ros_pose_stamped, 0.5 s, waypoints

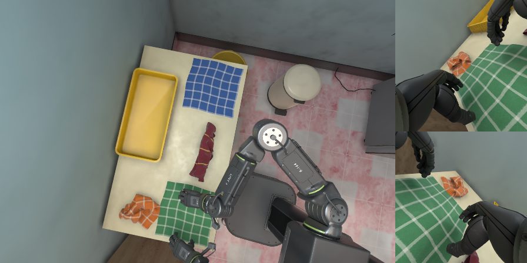R 494 -82 65, 2 1 -100, 98 21 2, 56, tips 13 5 104, 18 73 105, 4 74 105, -10 75 103, -22 73 92. L 485 83 65, 2 0 -100, -99 11 -2, 56, tips 13 -5 104, 18 -73 105, 3 -74 105, -11 -74 102, -23 -76 91. Base. Camera 525 -288 995, 2 -7 -100, -97 -26 0
right_pose: {position: {x: 0.4944, y: -0.0816, z: 0.0647}, orientation: {x: 0.627, y: 0.779, z: 0.008, w: 0.004}}
right_gripper: {position: 0.0563}
right_thumb: {thumb_x: 0.0129, thumb_y: 0.0046, thumb_z: 0.1040}
right_index: {index_x: 0.0176, index_y: 0.0734, index_z: 0.1050}
right_middle: {middle_x: 0.0036, middle_y: 0.0737, middle_z: 0.1050}
right_ring: {ring_x: -0.0105, ring_y: 0.0746, ring_z: 0.1025}
right_little: {little_x: -0.0220, little_y: 0.0730, little_z: 0.0922}
left_pose: {position: {x: 0.4849, y: 0.0832, z: 0.0650}, orientation: {x: -0.666, y: 0.746, z: -0.007, w: 0.005}}
left_gripper: {position: 0.0558}
left_thumb: {thumb_x: 0.0129, thumb_y: -0.0054, thumb_z: 0.1045}
left_index: {index_x: 0.0180, index_y: -0.0733, index_z: 0.1049}
left_middle: {middle_x: 0.0031, middle_y: -0.0743, middle_z: 0.1055}
left_ring: {ring_x: -0.0106, ring_y: -0.0741, ring_z: 0.1024}
left_little: {little_x: -0.0230, little_y: -0.0758, little_z: 0.0915}
base: {forward: 0.0000, left: 0.0000, turn_left: 0.000}

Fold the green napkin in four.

right_pose: {position: {x: 0.5018, y: -0.0795, z: 0.0267}, orientation: {x: 0.674, y: 0.739, z: 0.013, w: 0.013}}
right_thumb: {thumb_x: 0.0129, thumb_y: 0.0043, thumb_z: 0.1040}
right_index: {index_x: 0.0176, index_y: 0.0735, index_z: 0.1048}
right_middle: {middle_x: 0.0036, middle_y: 0.0734, middle_z: 0.1050}
right_ring: {ring_x: -0.0106, ring_y: 0.0747, ring_z: 0.1025}
right_little: {little_x: -0.0228, little_y: 0.0757, little_z: 0.0910}
left_pose: {position: {x: 0.4950, y: 0.0818, z: 0.0270}, orientation: {x: -0.700, y: 0.714, z: -0.013, w: 0.012}}
left_gripper: {position: 0.0554}
left_thumb: {thumb_x: 0.0128, thumb_y: -0.0050, thumb_z: 0.1043}
left_index: {index_x: 0.0180, index_y: -0.0731, index_z: 0.1049}
left_middle: {middle_x: 0.0031, middle_y: -0.0739, middle_z: 0.1054}
left_ring: {ring_x: -0.0106, ring_y: -0.0738, ring_z: 0.1024}
left_little: {little_x: -0.0227, little_y: -0.0756, little_z: 0.0910}
base: {forward: -0.0001, left: -0.0003, turn_left: 0.000}
